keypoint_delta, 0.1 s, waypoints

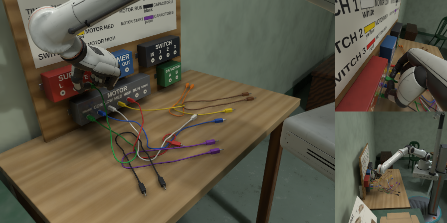R -245 341 792, -31 90 32, 71 -1 70, 0, tips 24 52 154, 26 80 156, 9 64 89, -14 60 80, -31 59 72. Base. Camera 497, -2 48 88, 100 4 0

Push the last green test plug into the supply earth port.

R495499503496500496502500502t503519490i504481488m500500500r499501499l501500500 B500500500
